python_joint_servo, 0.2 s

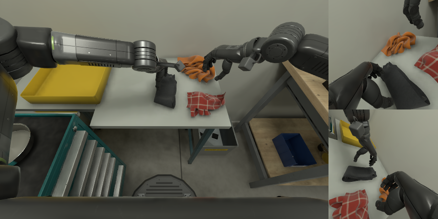R joints 92 62 -89 113 82 -45 12, 486 -183 162, 13 11 -99, 73 66 17, 39, tips 15 20 124, 21 74 125, 4 73 125, -12 74 122, -27 76 109. L joints 99 23 -108 101 55 -59 77, 516 12 93, 3 -1 -100, -96 27 -3, 72, tips 15 -3 125, 21 -91 126, 4 -91 126, -12 -91 121, -27 -91 108. Torso joints 328. Base. Head 0 55. Camera 73 -1 528, 56 0 -83, 0 -100 0
right.servo_j([1.599, 1.089, -1.553, 1.971, 1.424, -0.786, 0.217])
right.gripper.move(0.039)
right.move_thumb(0.015, 0.020, 0.124)
right.move_index(0.021, 0.074, 0.125)
right.move_middle(0.004, 0.073, 0.125)
right.move_ring(-0.012, 0.074, 0.122)
right.move_little(-0.027, 0.076, 0.109)
left.servo_j([1.735, 0.406, -1.891, 1.764, 0.963, -1.030, 1.345])
left.gripper.move(0.072)
left.move_thumb(0.015, -0.003, 0.125)
left.move_index(0.021, -0.091, 0.126)
left.move_middle(0.004, -0.091, 0.126)
left.move_ring(-0.012, -0.091, 0.121)
left.move_little(-0.027, -0.091, 0.108)
torso.move(0.328)
base.move(0.000, 0.000, 0.000)
head.move(0.001, 0.960)

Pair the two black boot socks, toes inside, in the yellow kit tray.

right.servo_j([1.595, 1.088, -1.555, 1.970, 1.421, -0.783, 0.217])
right.move_thumb(0.015, 0.019, 0.124)
right.move_index(0.021, 0.073, 0.126)
right.move_ring(-0.013, 0.073, 0.121)
left.servo_j([1.725, 0.396, -1.893, 1.864, 0.935, -1.120, 1.463])
left.gripper.move(0.073)
left.move_ring(-0.012, -0.092, 0.121)
left.move_little(-0.028, -0.094, 0.107)
torso.move(0.330)
